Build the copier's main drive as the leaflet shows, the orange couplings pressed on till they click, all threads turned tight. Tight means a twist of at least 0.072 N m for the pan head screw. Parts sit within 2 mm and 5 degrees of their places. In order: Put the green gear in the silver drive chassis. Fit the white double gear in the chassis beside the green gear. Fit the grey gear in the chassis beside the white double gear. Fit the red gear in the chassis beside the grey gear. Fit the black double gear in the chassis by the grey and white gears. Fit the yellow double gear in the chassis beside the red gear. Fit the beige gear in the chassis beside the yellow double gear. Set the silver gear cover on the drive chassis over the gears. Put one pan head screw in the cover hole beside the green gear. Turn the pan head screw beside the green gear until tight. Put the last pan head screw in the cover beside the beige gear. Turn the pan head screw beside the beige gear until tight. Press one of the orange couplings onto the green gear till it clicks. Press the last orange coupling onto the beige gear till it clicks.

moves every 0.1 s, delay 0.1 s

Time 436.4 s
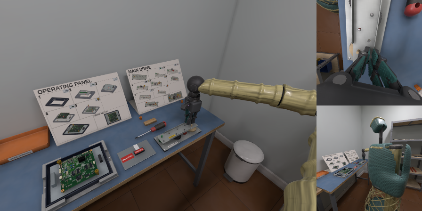C536 R546643404501600499468502595008e646573339 E480535

R500499506500551499500e496502504
R501499506501552499500e498500502
R503499506501551500500
R504499505501551500500
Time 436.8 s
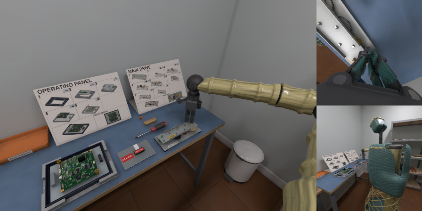C536 R546642407501600498544501590008e645573340 E480535

R505499504501551499500
R505499503500551499500
R505499502500551499500e501501499
R505499501500551499500e501503499
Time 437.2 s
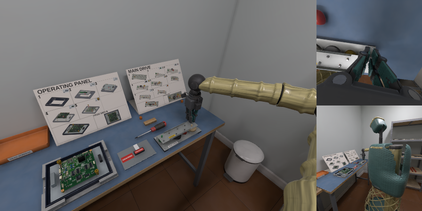C536 R549643409500600499595500533008e645572340 E480535

R506499500500552499500e503501497
R506499498500552499500e504500496
R505499497500551499500e505500495
R504499497500548499500e504501496
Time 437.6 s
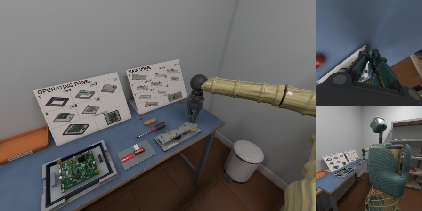C536 R551643409500600499590499456008e647573338 E480535

R503499496500541499500
R502499497500531499500
R500499498500516500500
hold
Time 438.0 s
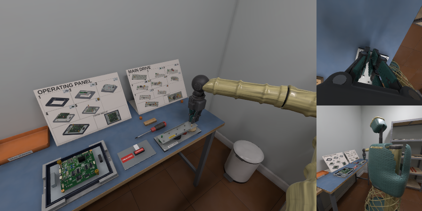C536 R553643408501600499553499415008e648573337 E480535

R499499500
hold
R500499500500499500510
R499498501500487500505
R497498503500470500500
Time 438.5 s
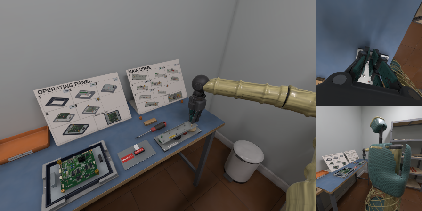C536 R553643408501600499555499416017e649573336 E480535

R495499503500458500500
R494499503500452500500
R494499502500449500500e495501505
R493499501500448500500e497503504
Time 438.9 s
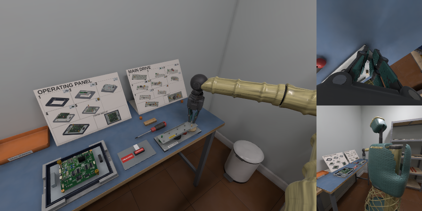C536 R551642409501600499594499467013e647572338 E480535

R493500500500449500500
R493500498500449500500
R492500497500448500500
R493499496500448500500
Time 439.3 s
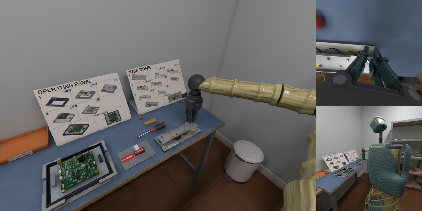C536 R548643409501600499590499544013e645573340 E480535

R495499495500449500500e499503501
R497499494499449500500e500503500
R497500494499449500500e500502500
R498499494500449501500e502502498
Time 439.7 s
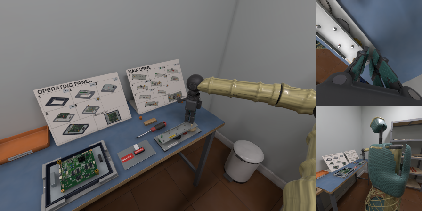C536 R546642407501600499532501595013e645572340 E480535

R499500493500448501500
R501500493500454500500
R501500495500463500500
R500499497500476500500
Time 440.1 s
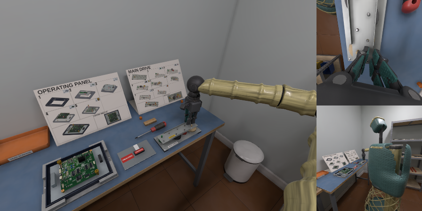C536 R546643404501600499461501592013e646573339 E480535

R500500499500490500487
R499500501500508500500
R499500503500527500500
R499500505500540500500e497502503
